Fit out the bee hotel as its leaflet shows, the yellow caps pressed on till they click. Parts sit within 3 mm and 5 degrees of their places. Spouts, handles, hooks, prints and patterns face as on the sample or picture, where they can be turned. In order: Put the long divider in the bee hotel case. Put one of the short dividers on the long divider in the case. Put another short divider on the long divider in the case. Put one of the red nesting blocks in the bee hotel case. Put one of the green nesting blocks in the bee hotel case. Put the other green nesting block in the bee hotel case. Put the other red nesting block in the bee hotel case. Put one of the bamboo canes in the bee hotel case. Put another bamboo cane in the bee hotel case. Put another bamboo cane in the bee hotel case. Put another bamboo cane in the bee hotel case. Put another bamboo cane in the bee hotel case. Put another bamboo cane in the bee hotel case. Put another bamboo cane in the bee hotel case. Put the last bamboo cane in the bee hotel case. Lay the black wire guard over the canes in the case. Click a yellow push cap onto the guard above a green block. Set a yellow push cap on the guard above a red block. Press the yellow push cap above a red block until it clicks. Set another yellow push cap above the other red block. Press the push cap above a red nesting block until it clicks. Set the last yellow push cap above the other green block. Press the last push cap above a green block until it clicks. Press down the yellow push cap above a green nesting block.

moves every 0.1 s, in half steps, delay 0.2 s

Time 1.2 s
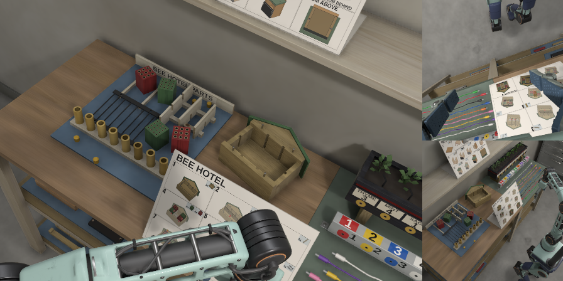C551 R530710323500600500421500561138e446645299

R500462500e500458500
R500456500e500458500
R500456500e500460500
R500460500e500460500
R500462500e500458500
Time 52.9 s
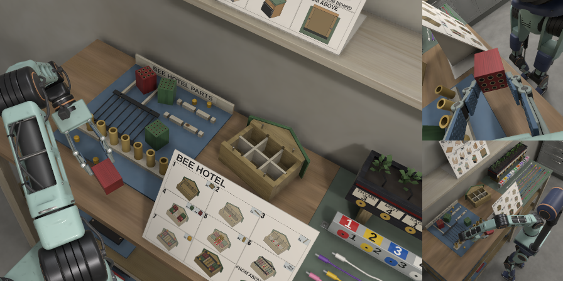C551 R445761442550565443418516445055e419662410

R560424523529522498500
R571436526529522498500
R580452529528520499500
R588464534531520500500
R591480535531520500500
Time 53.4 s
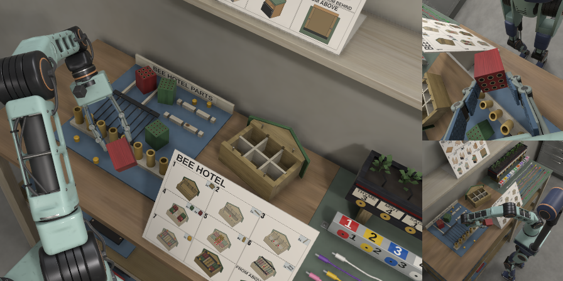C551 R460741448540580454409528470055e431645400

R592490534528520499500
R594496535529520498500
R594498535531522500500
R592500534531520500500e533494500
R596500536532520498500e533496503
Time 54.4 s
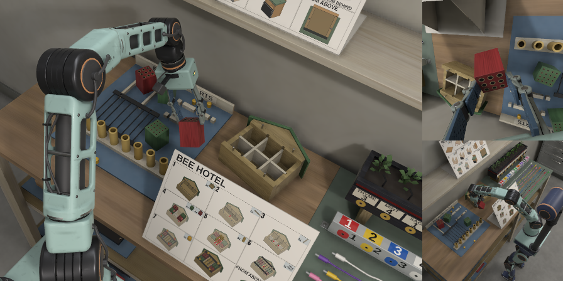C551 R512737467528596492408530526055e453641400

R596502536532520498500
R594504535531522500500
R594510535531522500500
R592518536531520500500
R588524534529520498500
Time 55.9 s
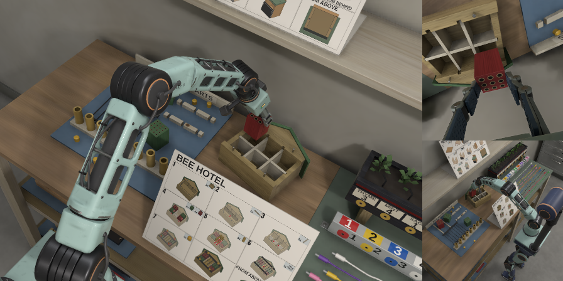C551 R561753484535587535429500571055e479652405

R500512500
R498516501
R498518501
R500520500
R500520500
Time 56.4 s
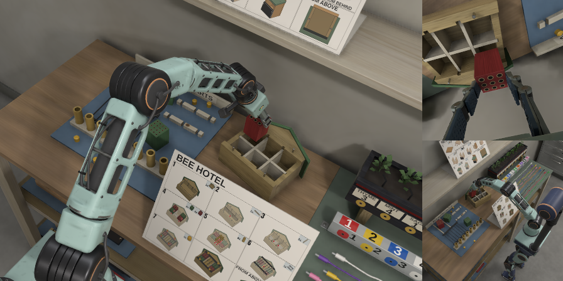C551 R561755484536587535429501571055e479653406

R500520500
R499524498
R499532498
R500538500
R500544500
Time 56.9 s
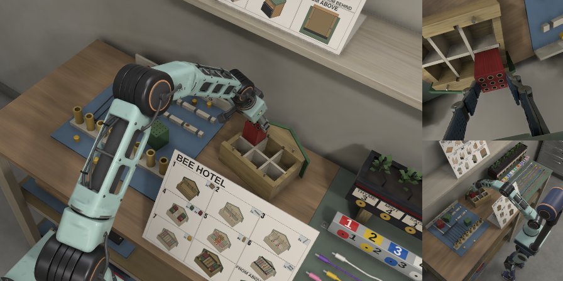C551 R560762484536587535429501571055e481656408

R500544500
R499538498
R500530500
R500518500
R500510500
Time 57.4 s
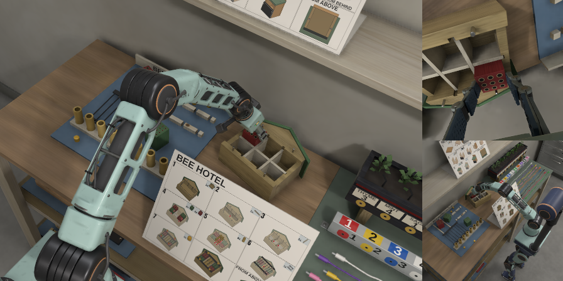C551 R560773484536586535429501571055e484661410

hold
hold
R500500500500500500510
R500500500500500500508
hold
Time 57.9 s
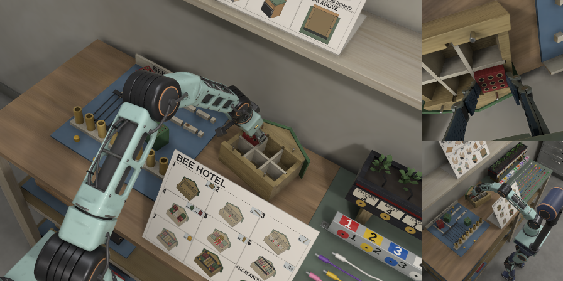C551 R560775484536587535429501571056e484662411

hold
R500498500
R500486500
R497470502500498500500
R478458514498494501500e478480495
R456452528497488502504e468480499
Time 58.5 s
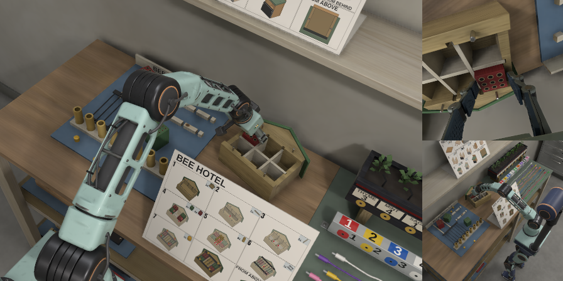C551 R561773484536586535429501571064e483660410

R436460545497482502500
R422476557497480502500
R412486563497480502500
R411492561496480500500
R411494561497480502500
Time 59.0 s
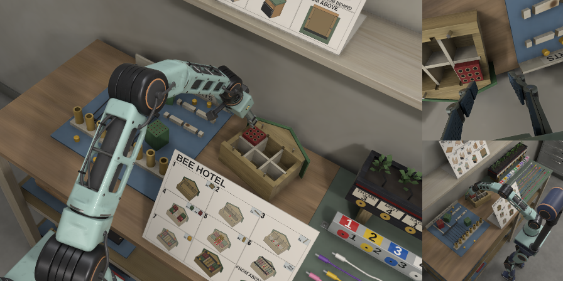C551 R545763495529588537420502560067e475657411

R413498560497480502500
R413500560497480502500
R411502561497480502500
R414502562498480504500
R412502563498480504500
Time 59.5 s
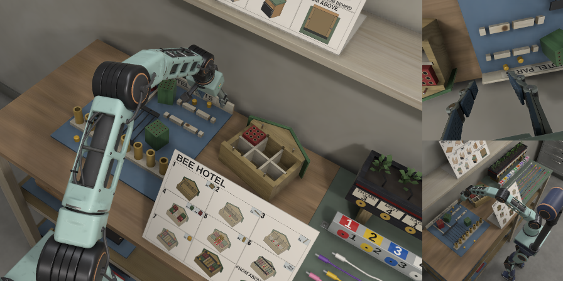C551 R523762510522590538411503545067e468661415

R411504561497480502500
R411506561497480502500
R416512558497482502500
R425518553498482501500
R448526538499486503500
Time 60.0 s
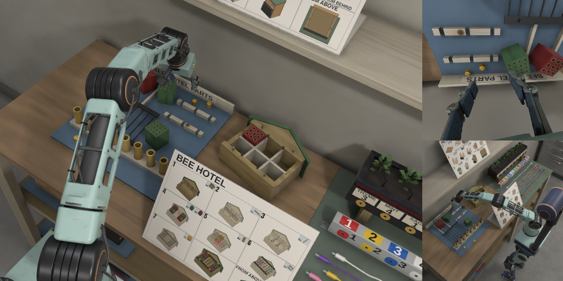C551 R497763529512592538403502526067e462675423

R476526518
R494518506501498502500
hold
hold
hold
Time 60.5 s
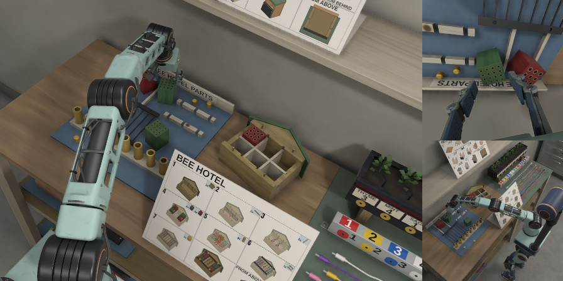C551 R487769536508592538402501518068e461683426

R502506499
R500512500
R500522500
R501528502
R500526500
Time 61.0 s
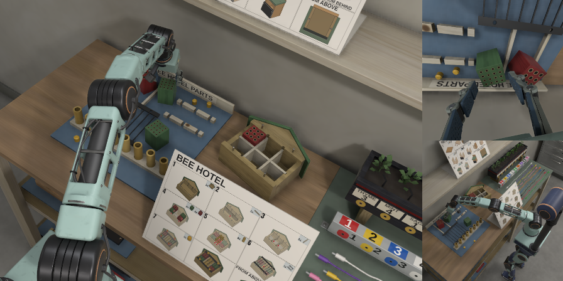C551 R487770536508592538402501518067e461684427

R500518500
hold
R500502500
R500500500500500500478
hold
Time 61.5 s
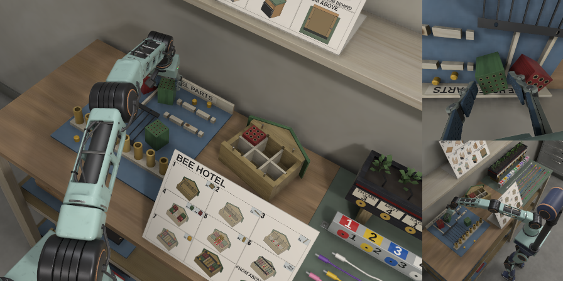C551 R487775536508592538402501518068e461687427

hold
hold
hold
hold
hold
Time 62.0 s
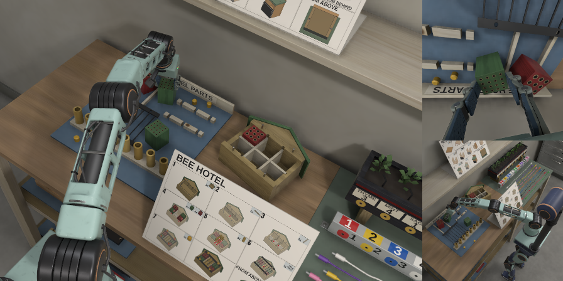C551 R487775536508592538402501518055e461687427

hold
R500484500
R502462499500502500500
R511430491500508500500
R521410482499512498500e489444483
R540408470500512500500e495434477
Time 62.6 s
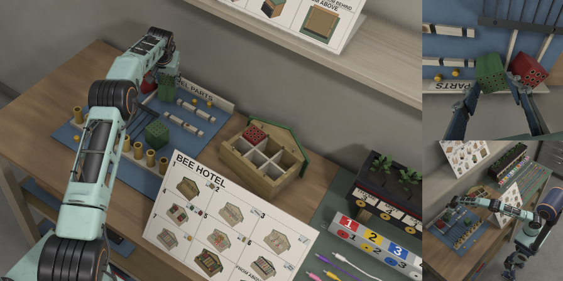C551 R487770536508592538402501519055e461684427

R558422456500514500500e505432471
R572442445500514500500
R579456438500514500500
R584472435498514501500
R586484434497514499500
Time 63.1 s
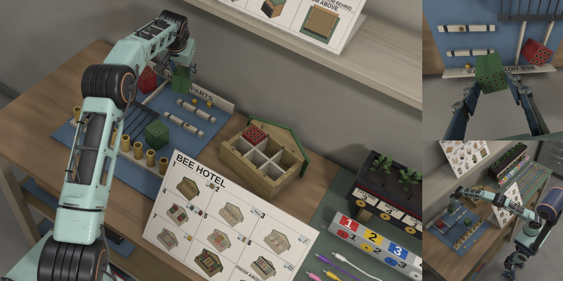C551 R504748523513592537406500533055e463663417

R589492431499514498500
R586496431500514500500
R589498431500514500500
R589500431497514499500
R587502433497514499500
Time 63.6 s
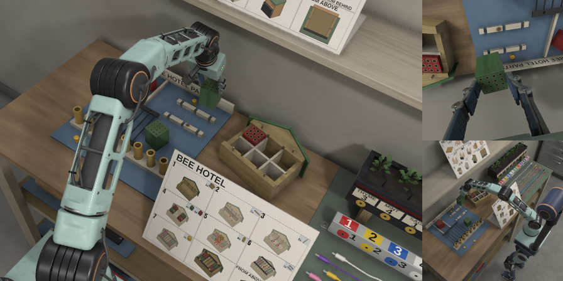C551 R526746506517592535410500544055e469655410

R586500434500514500500
R589500431500516500500e529490482
R589498431500516500500e527494483
R589500431499514498500
R586502431499514498500
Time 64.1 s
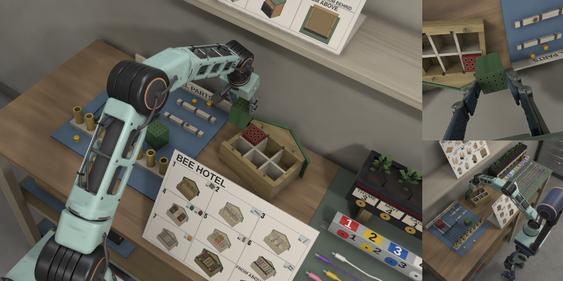C551 R552746485522592531418500557055e480650403

R586502431500514500500
R589504431500514500500
R586512434500514500500
R577518439499514498500
R551524461499510498500
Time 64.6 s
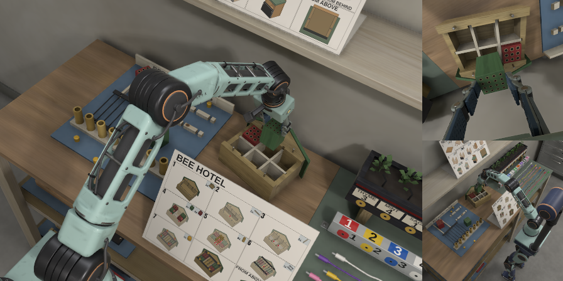C551 R576748466526592528426500567055e491652398

R526526481
R508516495
hold
hold
hold
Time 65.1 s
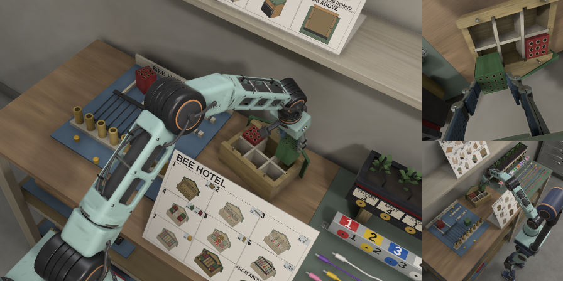C551 R583752460528592526429501571055e496654397

R500500500
R500504500
R497508499503502501500
R497512499
R500514500
R502518499
R500518500
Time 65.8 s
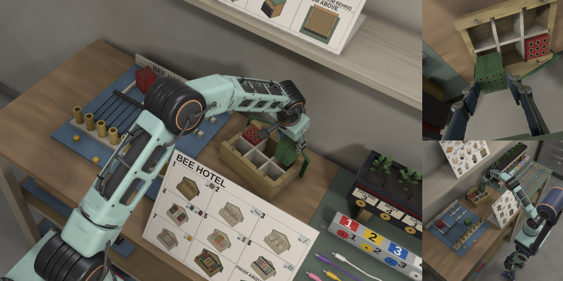C551 R583754460528592527430500571055e496654397

R499520498
R499522498
R500528500
R500536500
R500542500
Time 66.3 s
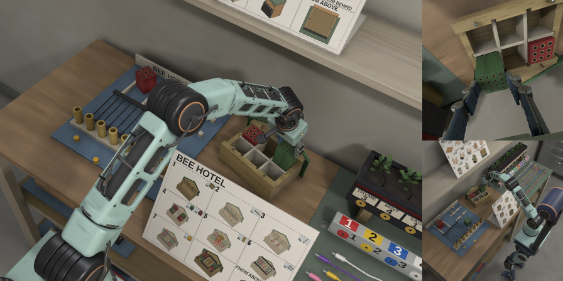C551 R583760460528592527430500571055e498657398

R500544500
R500542500
R500534500
R500524500
R500512500
